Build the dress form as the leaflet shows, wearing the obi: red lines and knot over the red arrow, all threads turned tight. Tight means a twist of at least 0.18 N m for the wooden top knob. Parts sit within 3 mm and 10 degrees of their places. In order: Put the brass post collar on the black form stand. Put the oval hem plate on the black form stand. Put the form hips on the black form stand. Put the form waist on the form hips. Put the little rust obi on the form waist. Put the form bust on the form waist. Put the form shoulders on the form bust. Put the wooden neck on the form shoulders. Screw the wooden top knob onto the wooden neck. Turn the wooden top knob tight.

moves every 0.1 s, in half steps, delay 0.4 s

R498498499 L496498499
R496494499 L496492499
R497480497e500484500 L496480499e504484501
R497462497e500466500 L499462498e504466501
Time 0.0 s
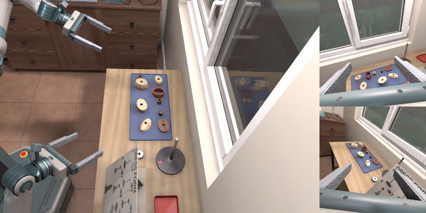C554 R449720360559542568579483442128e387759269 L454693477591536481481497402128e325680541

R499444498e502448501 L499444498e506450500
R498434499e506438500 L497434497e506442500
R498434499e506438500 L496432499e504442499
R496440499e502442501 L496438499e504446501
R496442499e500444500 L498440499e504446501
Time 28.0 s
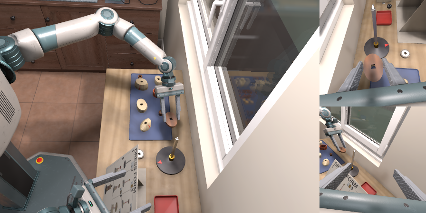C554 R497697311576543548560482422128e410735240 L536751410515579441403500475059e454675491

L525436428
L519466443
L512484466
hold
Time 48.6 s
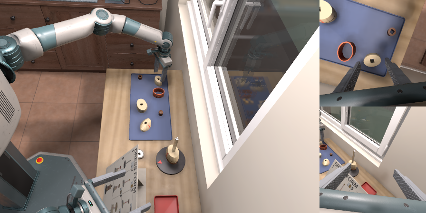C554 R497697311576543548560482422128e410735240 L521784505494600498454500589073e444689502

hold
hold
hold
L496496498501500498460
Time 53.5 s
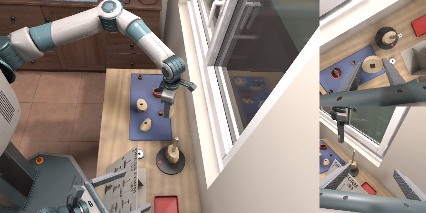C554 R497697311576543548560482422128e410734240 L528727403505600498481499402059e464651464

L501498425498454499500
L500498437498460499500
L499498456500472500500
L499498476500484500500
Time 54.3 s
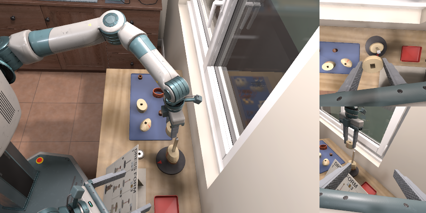C554 R497697311576543548560483422128e410734240 L530726381506600501527500404059e468649443

hold
L497498503
L498500506
hold
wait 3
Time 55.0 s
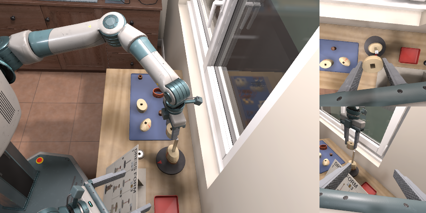C554 R497697311576543549560483422128e410734240 L530726380506600501528500404059e469649443

L513504495
L531508489500498500500
L539512484
L538512486
L525518491
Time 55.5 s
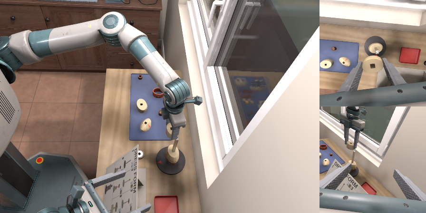C554 R497697311576543549560482422128e410734240 L530727381506600501528500404059e469650442

L512524496
L504528502
L498532504
L498540504
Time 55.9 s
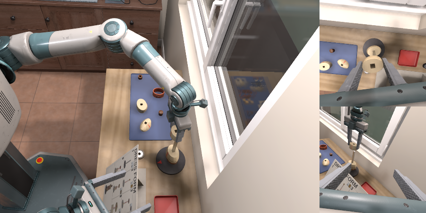C554 R497697311576543548560483422128e410734240 L536729378505600501529500404059e470653435

L499548502
L499568502
L497588501
L497606503
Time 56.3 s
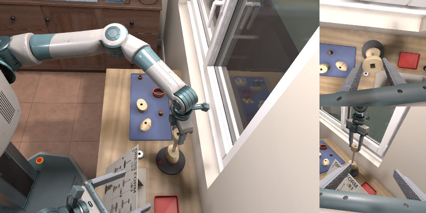C554 R497697311576543549560482422128e410734240 L537734378506600502529500404059e471657435

L497610501
L497598503
L497578503
L497556503
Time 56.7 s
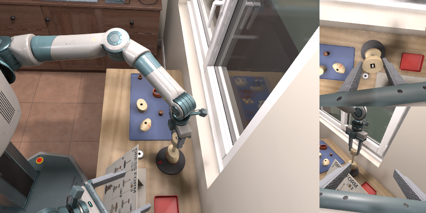C554 R497697311576543549560483422128e410734240 L537747378505600502529500404059e472664434

L497538501
L497522501
hold
L499502502
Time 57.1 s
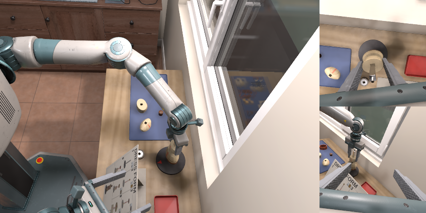C554 R497697311576543549560483422128e410734240 L537761378505600502529500404059e473672433

hold
hold
hold
L497500501501500498517
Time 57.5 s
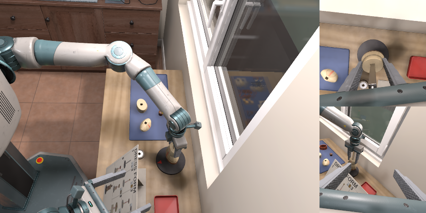C554 R497697311576543549560482422128e410734240 L537765378505600502529500404059e473674433

hold
hold
hold
L498496504
hold
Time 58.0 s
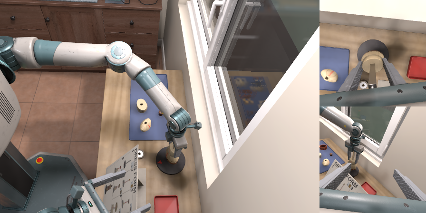C554 R497697311576543549560483422128e410735240 L537765378506600502529500404076e473674433

hold
hold
L495470502e499482497
L487442499e499464502
L463416491e495438517
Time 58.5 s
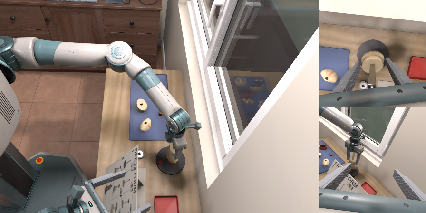C554 R497697311576543549560483422128e410734240 L537765378506600502529500404076e473674433

L433414490
L421438519502502496500
L424472557501506492500
L446504599503508488500
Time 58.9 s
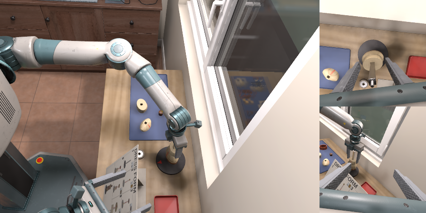C554 R497697311576543549560483422128e410734240 L536758377506600502529500404076e472668434

R498498504500500500500 L470524626503510486497
R498498504 L485532641504512484500
L492534644505512483500
L494536645503512482500e463508617
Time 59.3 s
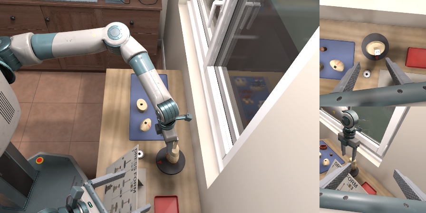C554 R497697311576543549560483422128e410735240 L525751383511599503527500404076e470659448

L494536645503512482500e456512616
L496536646503512482500e451514614
L496536646503510482500e444522615
L495534643503510482500e435542620
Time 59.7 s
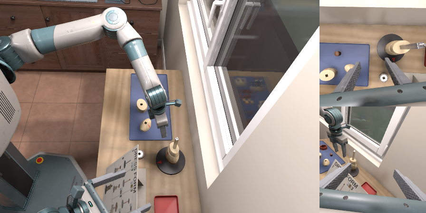C554 R497697311576543549560483422128e410735240 L523757405521598504520500402073e464659468

L495534643503510482497e430550618
L495534643501512481500e426550610
L497534644502512479500e421542604
L498534642502512479500e412556602
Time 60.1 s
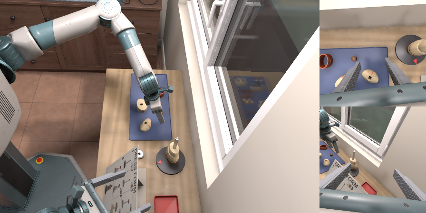C554 R497697311576543549560483422128e410735240 L522763429531595504514500401073e455661487

L495534643502510479500
L495532643501510481500
L496532641501510481500
L498528620501510483500
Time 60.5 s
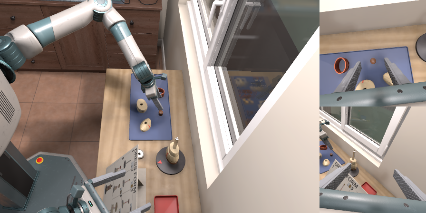C554 R497697311576543549560483422128e410735240 L522769452541591503508500400070e441669505

L497522596502508486500
L497512559
hold
hold
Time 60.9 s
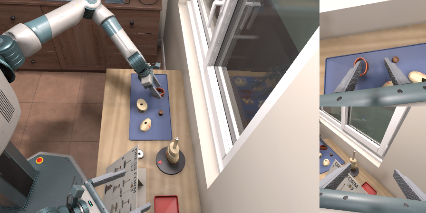C554 R497697312576543549560483422128e409734240 L521775476551586500501500400070e426676518

hold
L497498501
hold
L500508500498500499500
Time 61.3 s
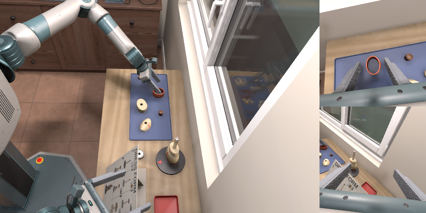C554 R497697311576543549560483422128e409734240 L521776481553585500500500400070e422678521

L509526499498502499500e521506487
L512548498e530514480
L510564498
L505566498
L500560500
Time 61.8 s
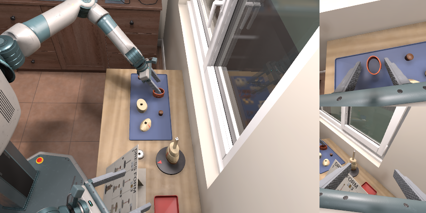C554 R497697312576543549560483422128e409734240 L521778482553585500500500400070e422679521

L496544498
L496526498
hold
hold
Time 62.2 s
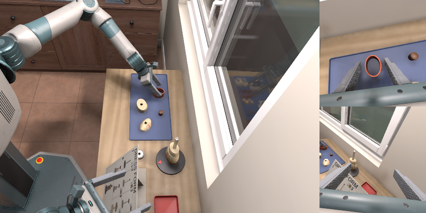C554 R497697311576543549560483422128e410735240 L523787482553585499499500400070e426683518

hold
hold
hold
hold
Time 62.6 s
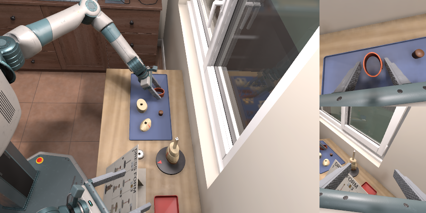C554 R497697311576543549560483422128e410735240 L523792482553585499499500400070e427685517

L499496497
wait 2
L499496497500502500460
L497496497500502500460
L498496499500500500460
L498498499500500500490
L498484499500500500490
L497458497500500500490
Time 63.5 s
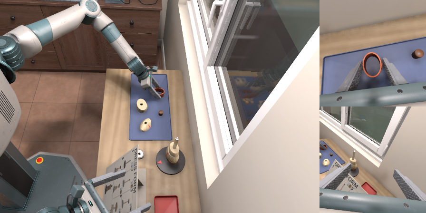C554 R497697311576543549560483422128e410735240 L523792481553585499498500400055e427684517

L501428483501506498500e492464508
L506404459500516500500e498454504
L514396430500528500500e505460498
L519398406502538501500e516468487
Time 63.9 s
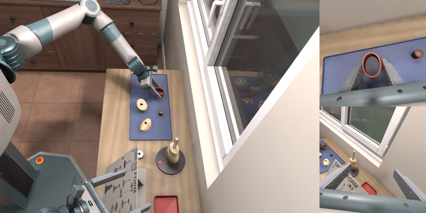C554 R497697311576543549560483422128e410735240 L523790481553585499498500400055e427684518

L523406391502544501500e528468479
L527408383500548500500e538464470
L524410380500550500500e542458466
L524410380498550499500e547458459
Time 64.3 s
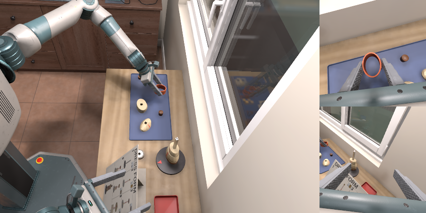C554 R497697311576543549560483422128e410735240 L526773470553584491483500401055e426677519

L524408380498550499500
L523410382500548500500
L521410381500548500500
L521410381500548500500
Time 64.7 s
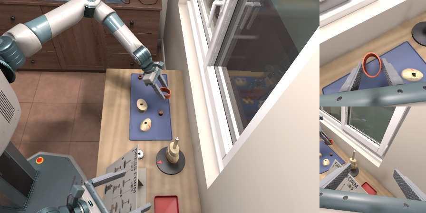C554 R497697311576543549560483422128e410735240 L530759452548585477457500410055e432671514

L521410381500550500500
L520412383498550499500
L521418381498550499500
L520426378498550499500e566490415
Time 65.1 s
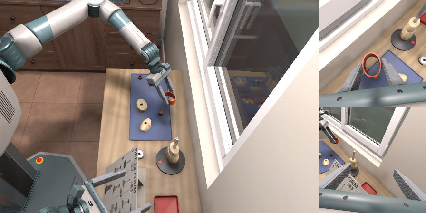C554 R497697311576543549560483422128e410735240 L534746435541585467437500422055e440666506

L522438373500550500500
L524450369500548500500
L521466377500544500500
L517480395499536497500
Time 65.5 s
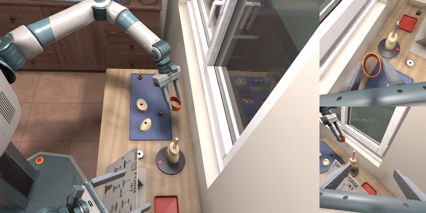C554 R497697311576543549560483422128e410735240 L538733416530585456418500442055e449663496

L512490425499526497500
L504496458
hold
hold
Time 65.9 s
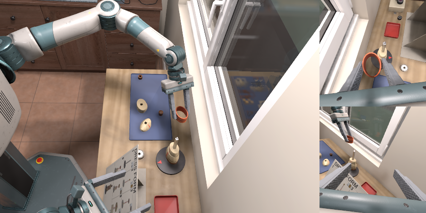C554 R497697311576543549560483422128e410735240 L543727397518585450406499465055e460664479

hold
hold
hold
hold
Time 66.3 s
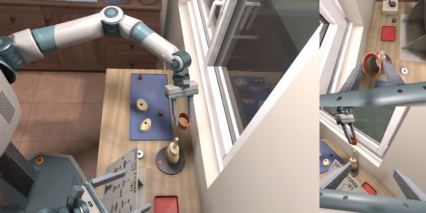C554 R497697311576543549560483422128e410735240 L543727391516584449404500471055e462665475

hold
L498498504
hold
hold
L497498501
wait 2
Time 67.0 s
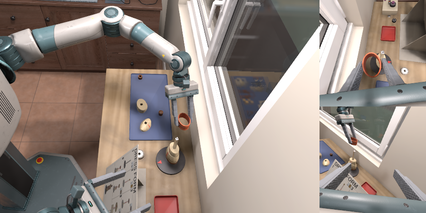C554 R497697311576543549560483422128e410735240 L544727392516584449404500471055e462665474

L490500483500502500500
L480504464
L469508438
L464510425
L467508428e512490466
L473508444e514494467
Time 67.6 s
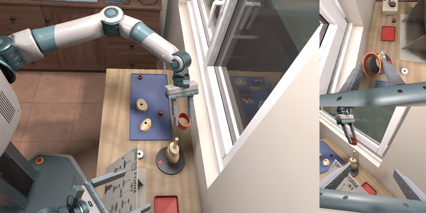C554 R497697311576543549560483422128e410735240 L542727388515585449404500471055e463665474

L481522466
L491546485
L495576496
L498596499
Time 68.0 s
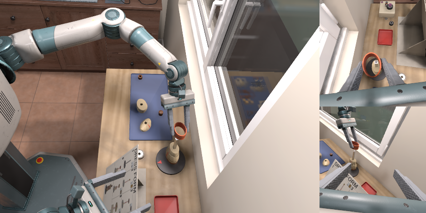C554 R497697311576543549560483422128e410735240 L538729378515585449404500471055e464663470

L497606501
L497602501
L497580501
L497558501
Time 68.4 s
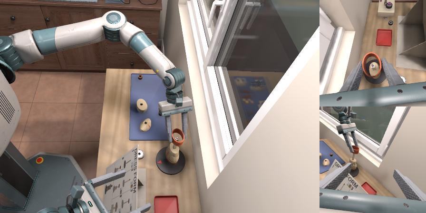C554 R497697311576543549560483422128e410735240 L537739376515585449404500471055e465669468

L497540501
L497532501
L497536501
L497544501
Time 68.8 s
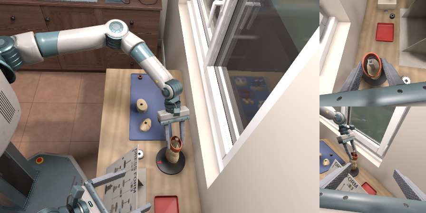C554 R497697311576543549560483422128e410735240 L537754376515585449404500472055e466677468

L497544501
L497538503
L497524501
hold
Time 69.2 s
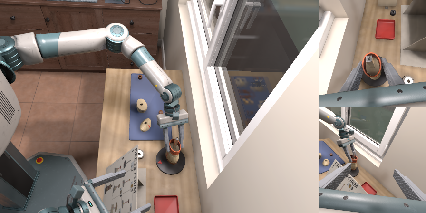C554 R497697311576543549560483422128e410735240 L537761376515585449404500471055e466681467

hold
hold
hold
L497502501500500500517
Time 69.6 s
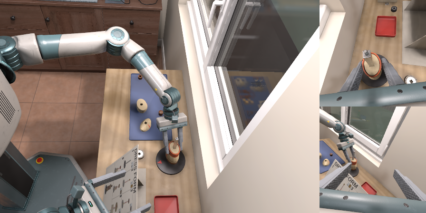C554 R497697311576543549560483422128e410735240 L537765376515584449404500471055e466684466

hold
hold
hold
hold
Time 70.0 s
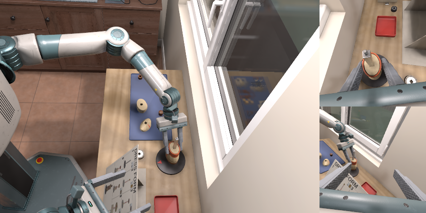C554 R497697311576543549560483422128e410735240 L537765376515585449404500471071e466684466

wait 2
L494474515e499484508
L489452532502502501500e492468525
L476442559504512502500e488466540
L465450579508526501503
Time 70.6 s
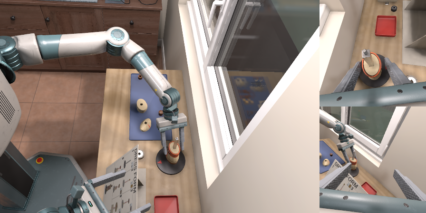C554 R497697311576543549560483422128e410735240 L537765376515585449404500471072e466684466

L458476586512538503500
L456498586514544502504
L455516583516548502500
L456522581516548502500
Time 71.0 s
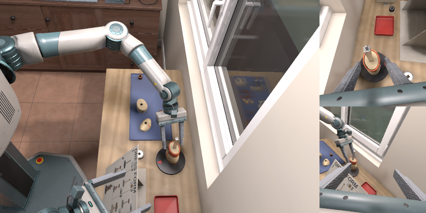C554 R497697311576543549560483422128e410734239 L534758383512586450403500476073e464679472

L456522581515548500500
L456522581516548498504
L458524582516548498500
L458524582517548496500
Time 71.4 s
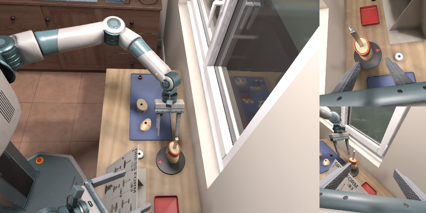C554 R497697311576543549560483422128e410735240 L527759397500590456400500501077e462679478

L459524583517548496500
L459522583516550493504e489498521
L461522584516548493500e486494524
L459522583514548493500e484496528
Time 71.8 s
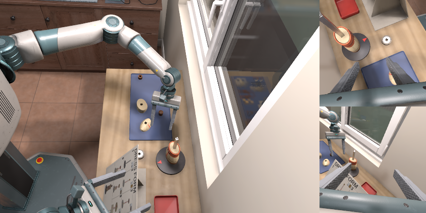C554 R497697311576543549560483422128e410735240 L521763410490593465404500528081e459680482

L461522584515548491500e484496528
L461522584515548491504
L464522582513548490500
L465522581511548489500
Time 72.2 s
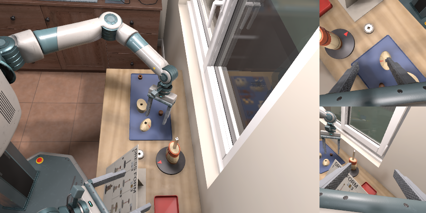C554 R497697311576543549560483422128e410735239 L514768425485596477417501556085e457679487

L465522581512548487500
L465522581510548487503
L465522581510548487500
L467522579508548486500
